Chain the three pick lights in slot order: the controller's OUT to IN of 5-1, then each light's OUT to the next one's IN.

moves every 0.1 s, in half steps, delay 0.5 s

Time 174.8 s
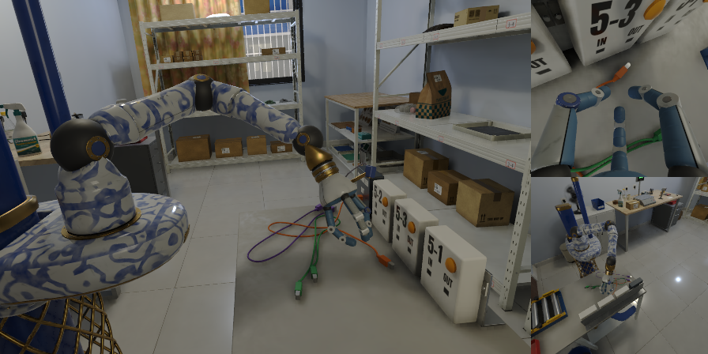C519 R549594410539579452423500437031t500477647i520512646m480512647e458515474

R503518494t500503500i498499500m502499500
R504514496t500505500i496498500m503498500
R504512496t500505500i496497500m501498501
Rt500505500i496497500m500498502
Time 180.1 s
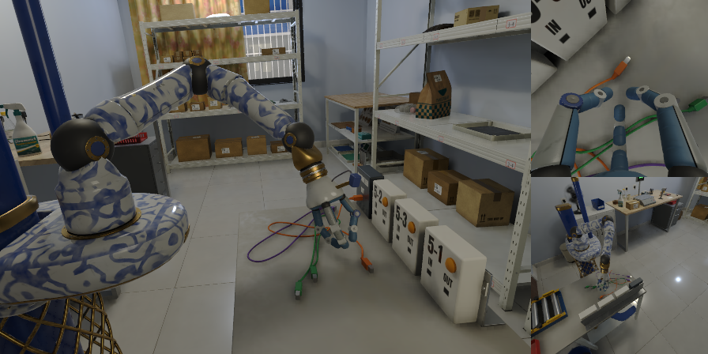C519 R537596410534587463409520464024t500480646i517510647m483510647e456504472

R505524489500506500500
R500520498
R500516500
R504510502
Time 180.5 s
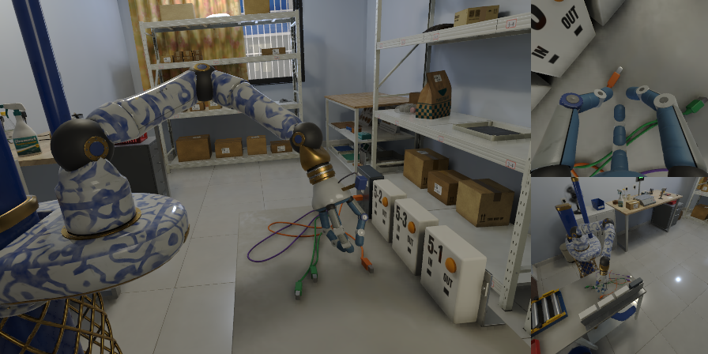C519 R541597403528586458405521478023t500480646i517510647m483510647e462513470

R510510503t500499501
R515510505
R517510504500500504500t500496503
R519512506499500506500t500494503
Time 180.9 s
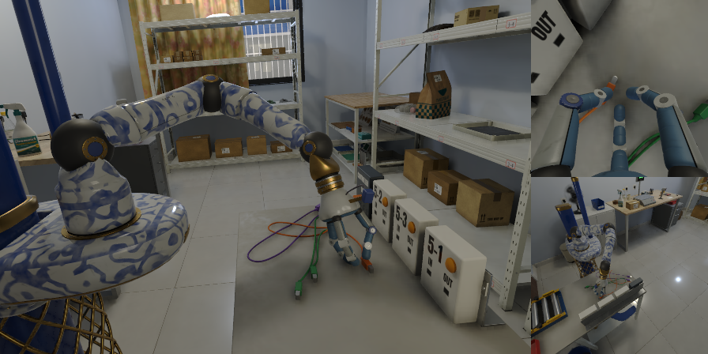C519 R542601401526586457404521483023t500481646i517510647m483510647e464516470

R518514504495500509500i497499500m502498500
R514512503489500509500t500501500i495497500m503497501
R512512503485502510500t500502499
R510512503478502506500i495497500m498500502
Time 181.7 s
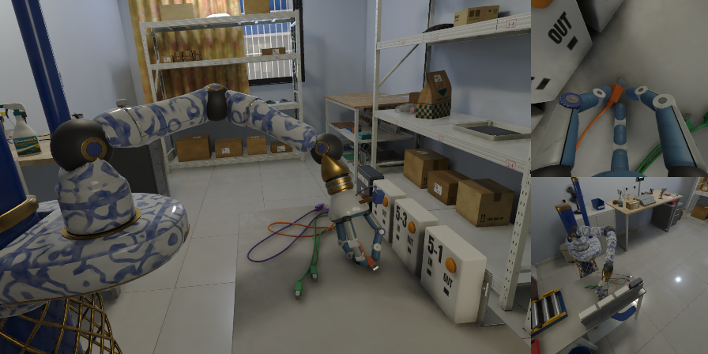C519 R547603402522585452403516483017t500479647i514508647m490507645e466525469

R502514498488502497500t500513494i487492490m506492495
R502512496t500515493i485492490m505491496
R502510496496500498500t500515493i484492490m503492497
R502500496m501492498
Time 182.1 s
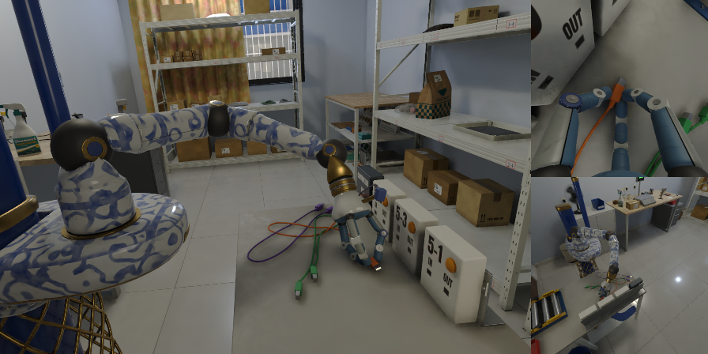C519 R548604403519577439402511483013t500479647i510506648m494508644e464536472

R502490496m501491497
R502480496
R500470498t500513494i488492492m503492497
R498466500t500511496i492494494m502494498
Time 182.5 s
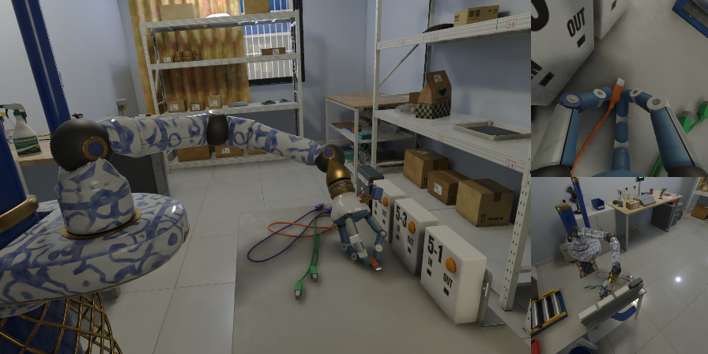C519 R548604403519572434402511483009t500480646i510505646m499506642e463540472

R500466500
R500478500
hold
hold
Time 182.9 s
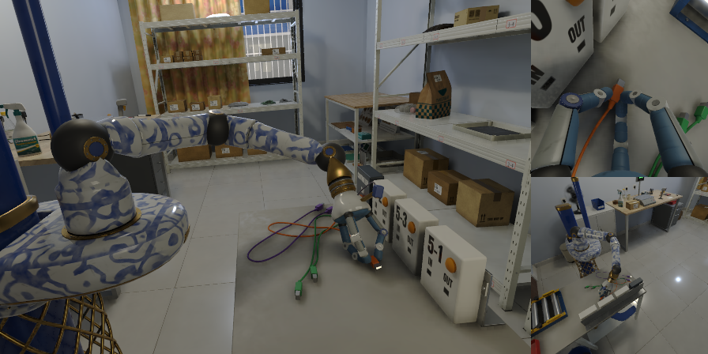C519 R549601402519572433402510483008t500480646i507506645m495506643e463538473

hold
hold
hold
R500496500500492504500t500515493i487490491m508490494
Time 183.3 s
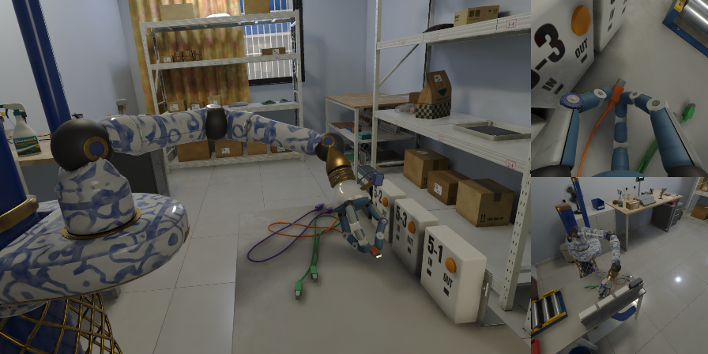C519 R548596402519571433402511483009t500480647i507506645m494506644e462535473

R500494498499482508500t500516492i486489489m510490492
R498490496499474512500t500517492i485489489m511489492
R498490496499470514500
R497488494501466514500t500517491i484488488m512489491
R499488490504464516500t500517492i485489489m510490492
R499488488504464516500t500519491i483488487m513488490
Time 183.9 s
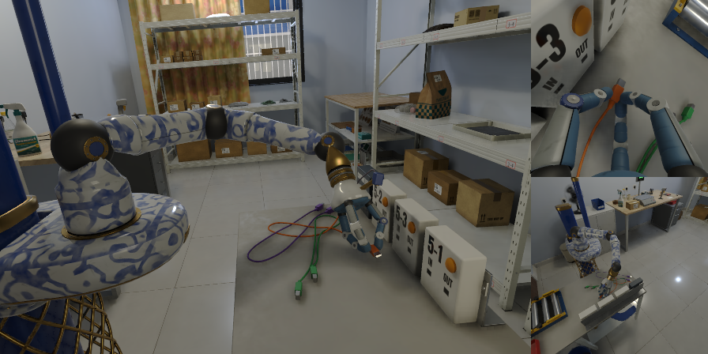C519 R549596402521572434403509479008t500480647i506506645m494506644e462533474

R499490486503464514500t500520490i481486485m515487488
R496490484505464512500t500522488i479485482m517486486
R496490480505464512500
R498490476507462511500
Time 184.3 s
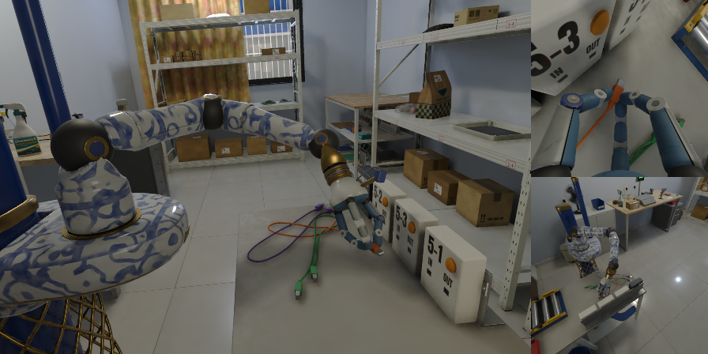C519 R548593401528574439410499457008t500480647i506506645m495506643e461523474

R498490476507462511500
R497492474509464509500
R499494472509466509500
R501494470509466507500
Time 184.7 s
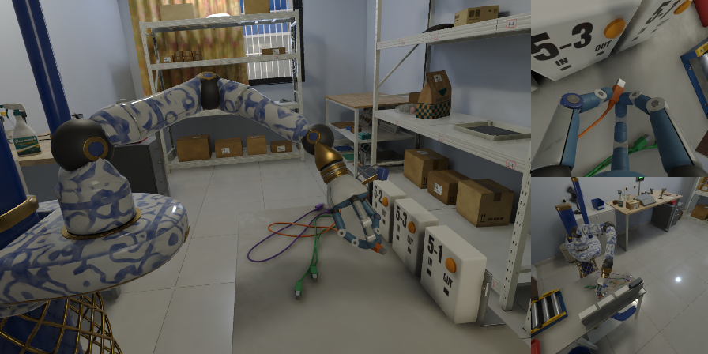C519 R548592399535579449424493435007t500481646i505506645m495506643e463507467

R499494468511464505500
R499494468510464501500
R501496466510466499500
R503500470508468499500
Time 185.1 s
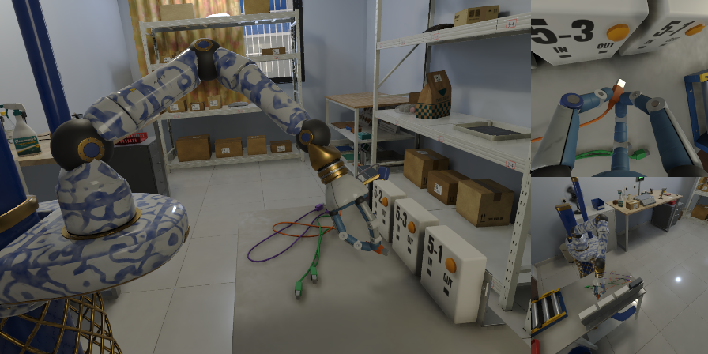C519 R548590394541584464444491417007t500481646i505506645m495506643e467489449

R505500469508470497500
R505502469508472495500
R505506469505474491500
R507510473503476490500
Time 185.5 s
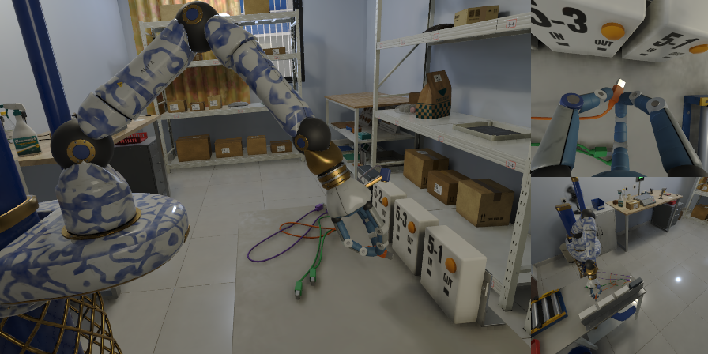C519 R548589388546586479467495406007t500481646i505506645m495506643e468477422

R510510475501478488500
R512514477498478484500
R514516479494480482500
R515516485492484481500
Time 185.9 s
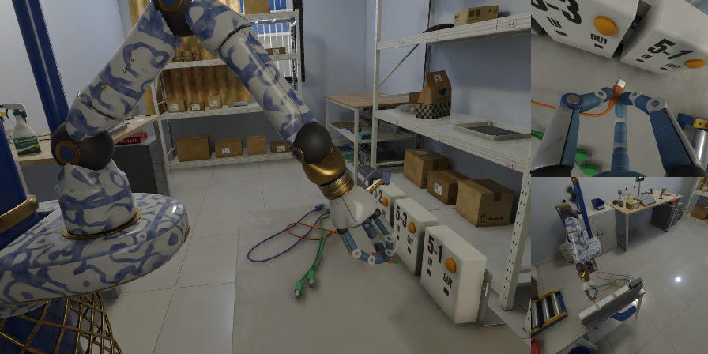C519 R549589382551586492487499401007t500481646i505506645m495506643e465475396

R515518492490486481500i479485483m518487486
R514516497490490485500
R510512499491494489500
R506506501495498492500t500519490i482487485m516488488
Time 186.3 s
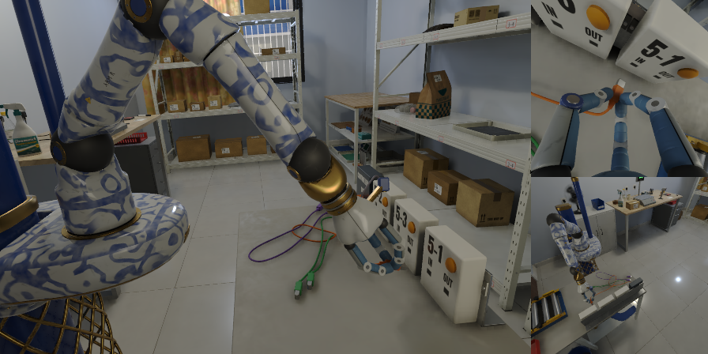C519 R552591377560580499502498400007t500481646i505506645m495506643e461481373

Rt500516493i486489490m512490492
hold
Ri486489489
Rm512490491
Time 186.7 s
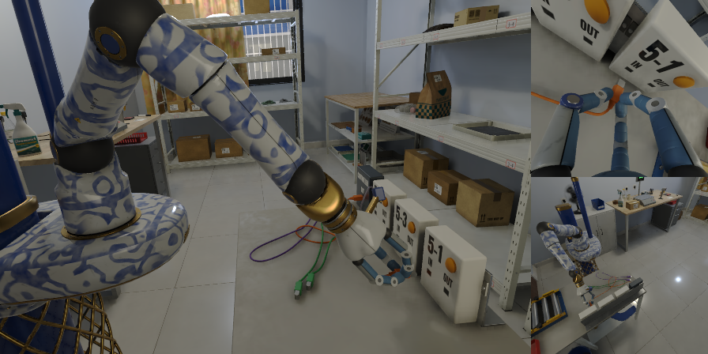C519 R555594375569572499510488401007t500481646i505506645m495506643e459489362

hold
R508498499504502498500
R518496498508504495500
R518496498
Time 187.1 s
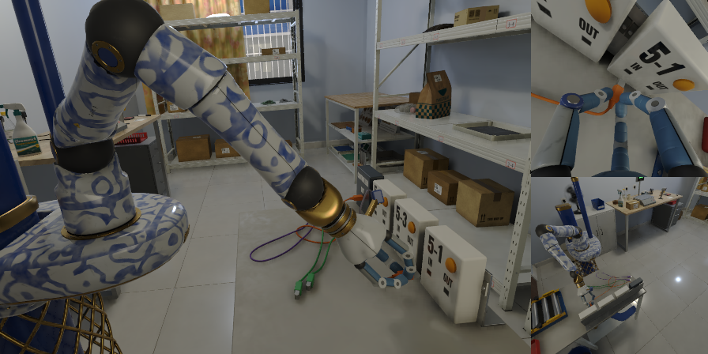C519 R556594375570571498510488401008t500481647i505506645m494506644e458490360

R514498499
R512498501
R512500501
R512500501
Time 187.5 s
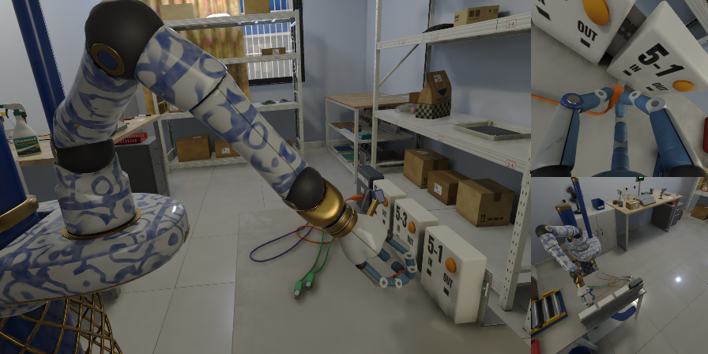C519 R557594375571570499509490401008t500481647i505506645m495506644e458492359

R510500501
Rt500517491i485488488m513490490
R506500501t500519490i483487486m516488488
Rt500521489i481486484m518487486
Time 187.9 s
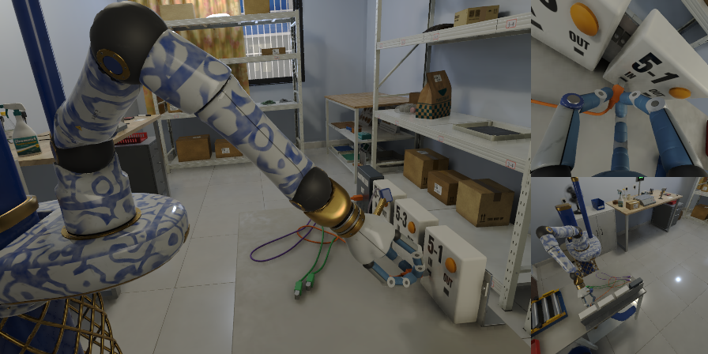C519 R560594375572570500508491401008t500481647i505506645m494506644e460492360

Rt500522488i480485483m519486485
R506500501504500500500
R506502499512500499500
R506502497520500500500
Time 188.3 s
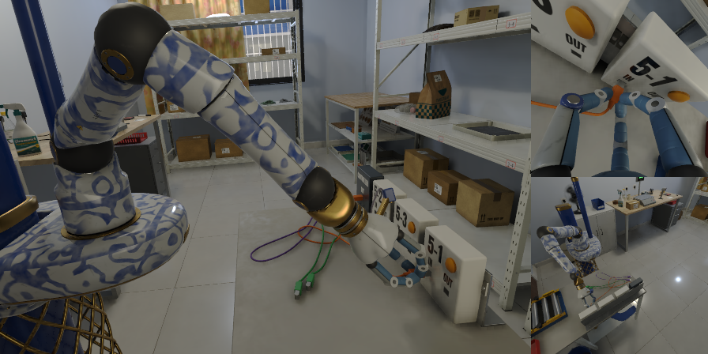C519 R561594375572570500508491401007t500481646i505506645m494506643e461492361

R506500497516500500500
hold
R506500503492500499500
R505500506478500498500e516490525
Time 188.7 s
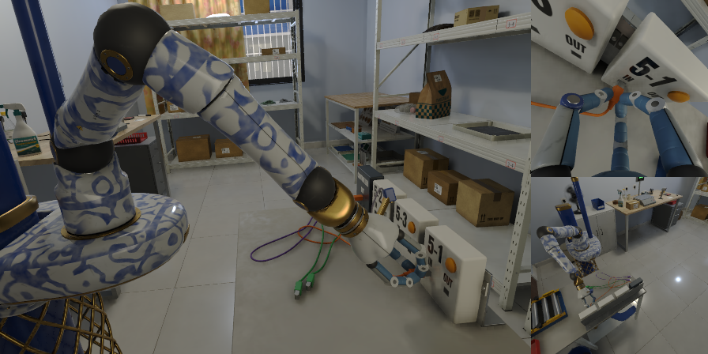C519 R561594375572570502508494401007t500481646i505506645m494506643e460493359

R505500508472500499500
R505500506474502499500t500521489
R504500504482502498500
R504500502494500499500
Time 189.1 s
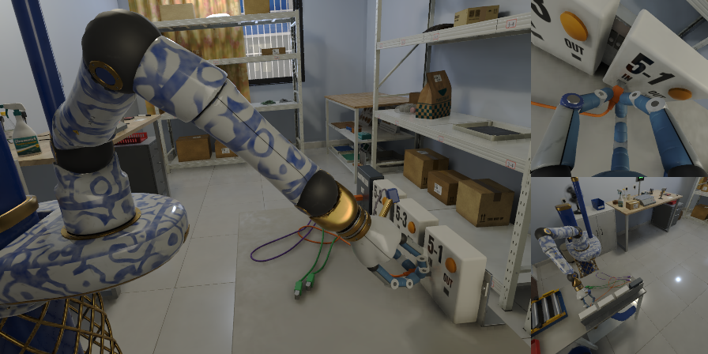C519 R561594374571570505508499400007t500481646i505506645m495506643e459494357

R504500500510500501500
R504500498520500502500
R504500498516500500500
hold
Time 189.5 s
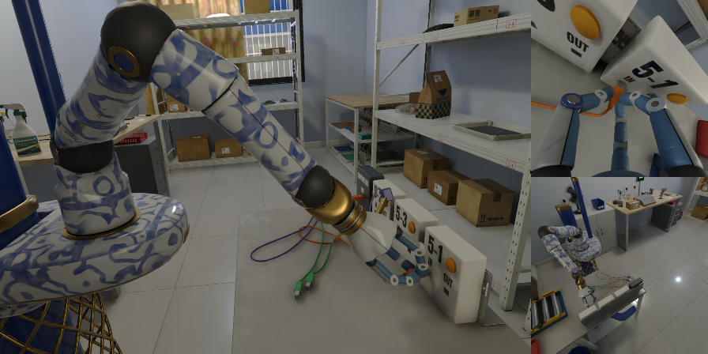C519 R561594375572569493508482402007t500481646i505506645m495506643e462491363

hold
R508500501502500498500t500525486i476483478m522484481
R514502501502500496500t500532480i469479468m529480471
R520504500t500532478i468478466m530480469
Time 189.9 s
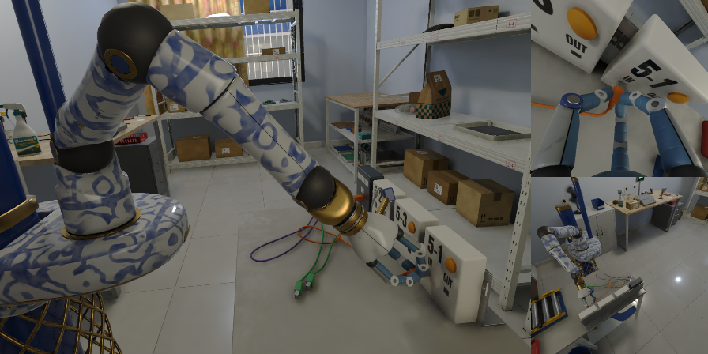C519 R561594375572570499508491401007t500481646i505506645m495506643e461493360

R526506501500500496500
R526506501500500496500t500532479
R528506501
hold
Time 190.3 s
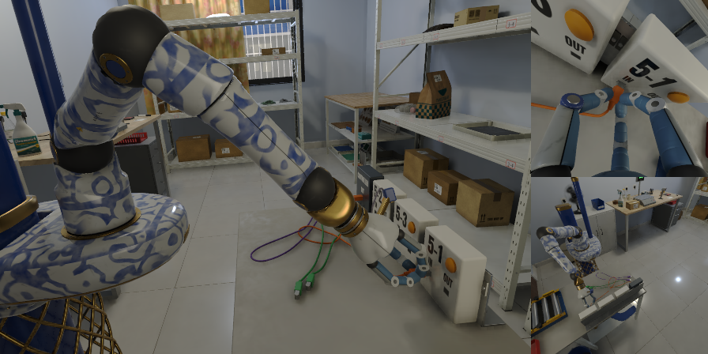C519 R562594375573569500508492401007t500481646i504506644m495506643e460494359

R522504502
R500502500m530479470
R494500499
R494500501
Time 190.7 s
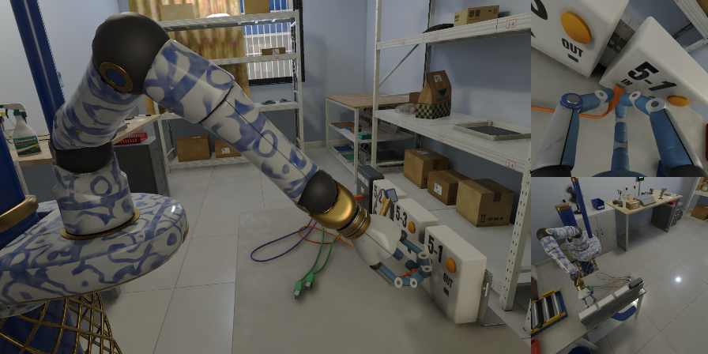C519 R563594375574568500508491401006t500482645i504506644m494506643e461496359

R494500501
hold
hold
R496500500
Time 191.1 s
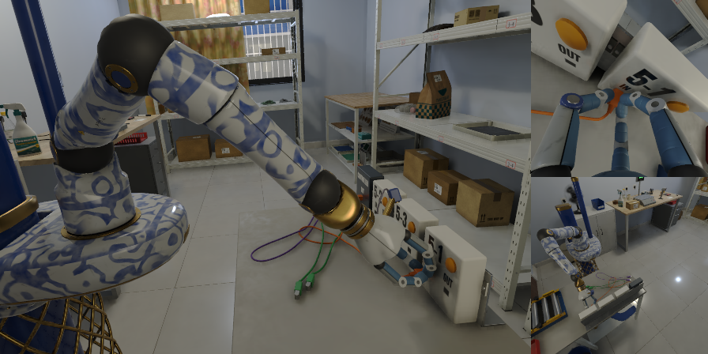C519 R565594375574567500508491401007t500483645i504507645m495507643e461496359

R498500502t500524486i474482476m524483479
Rt500509496i490493493m509494494
Rt500499500i501500500m500500501
R496502500t500499500i501501500m499500500
Rt500498500i501501500m499500500
Ri500501499m498500499
Rt500494500i505503500m492503500
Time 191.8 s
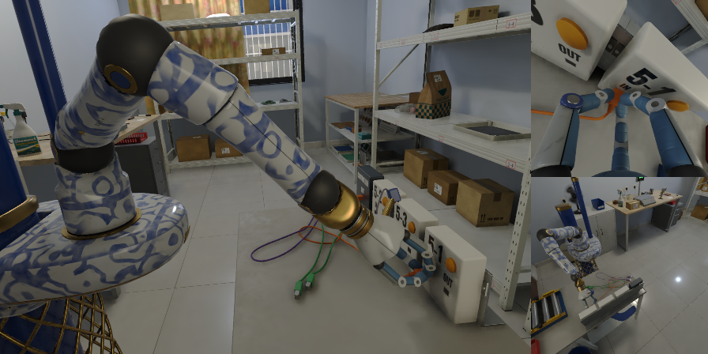C519 R565594375574567500508491401007t500483645i504507645m495507643e461496359

Rt500492500i511504500m486504501
Rt500494501i512504501m485504503
Rt500498501i510502501m491502503
R502498500t500502501i510502502
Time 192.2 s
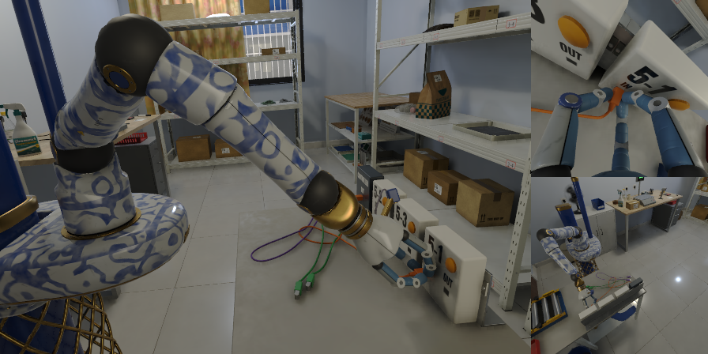C519 R564594375574567500508491401013t500480646i508509646m494509644e461496358

Ri511502502
Ri512502503
Ri513502503
Ri513502503
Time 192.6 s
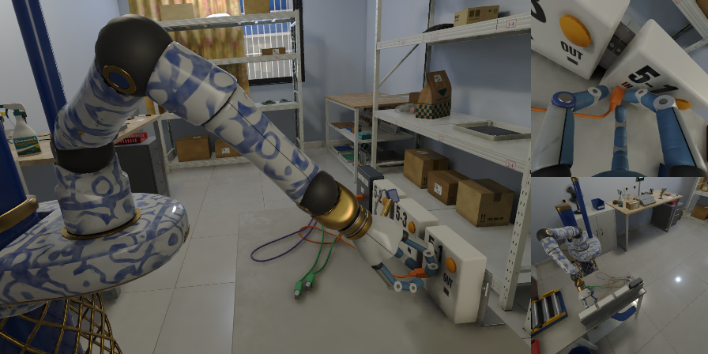C519 R564594375574567500508491401030t500473646i514511645m480512645e461496358

R502498500i514502503
R500496500i515502504
R496488498i515502504
R492478499i515503504
R490472501500508504500
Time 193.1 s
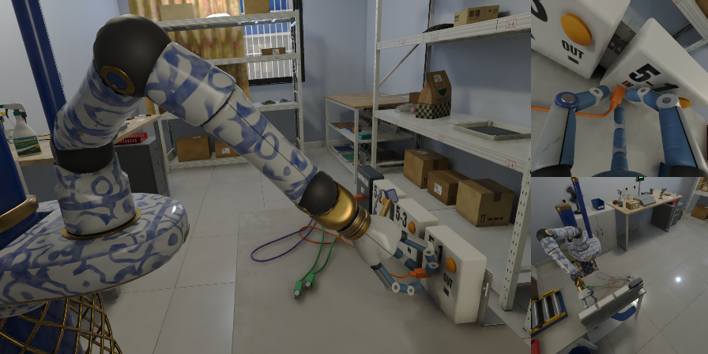C519 R563594375574567500508491401031t500475647i516512645m478513647e461496358

R490468503503516510500
R484464506503524512500i506502501
R475460508505532512500t500503500i497500500m503498500
R467462513507538509500t500505500i490498498m504497500e504428606
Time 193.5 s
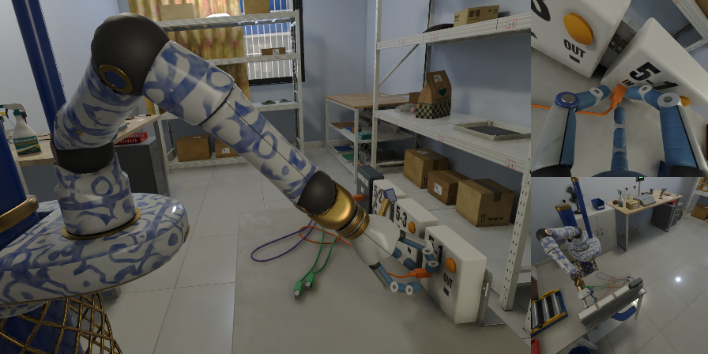C519 R562593375574567500508491401034t500475647i522511646m478513647e459494358

R465466515507540507500i489497498
R464472518505540508500i491497499
R462478518507540505500t500502499i497499498m502499499
R460482520506540503500t500505498i494497497m506497497
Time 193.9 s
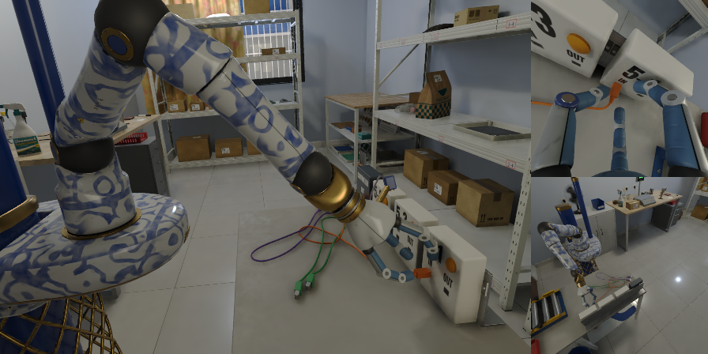C519 R559586376570571492496494400041t500475647i532514649m478513647e460481371

R460486518506542503500t500501500i498499500m501500500
R460488520506542503500t500499501m499501501
R458492522506540501500i500500501
R458494522506540501500
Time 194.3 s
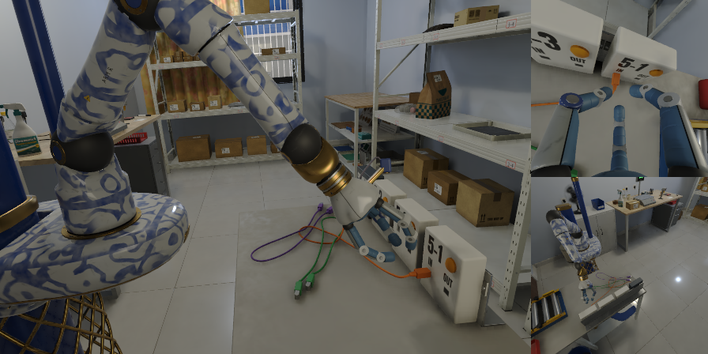C519 R551580379562576478469498405027t500480647i520512647m482510647e459471389

R460498520506540501500t500499500
R460500520508540499500
R460502520508540499500
R462504520506540499500
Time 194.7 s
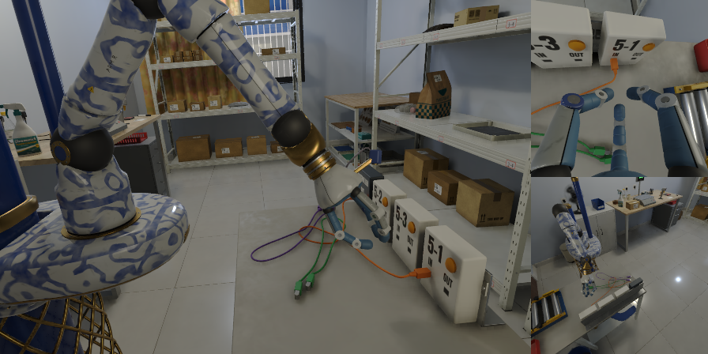C519 R542578382552578466443502418023t500481647i518510647m484510646e457467397

R464506520506538499500
R462508520508538497500
R462510518508540497500e505506506
R464512518506540497500e508508503
